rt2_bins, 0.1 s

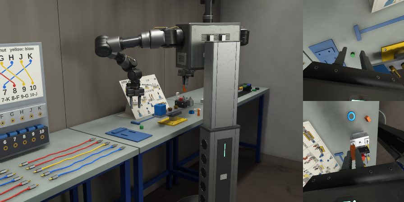R 351 -3 215, -9 15 -98, -86 -50 0, 11. L 243 411 131, 0 0 -100, -1 -100 0, 41. Base. Camera -1653 1040 613, 91 -36 -22, -37 -93 -1

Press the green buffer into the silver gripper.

0 127 129 123 128 128 128 255 115 126 117 128 128 128 160 128 128 128
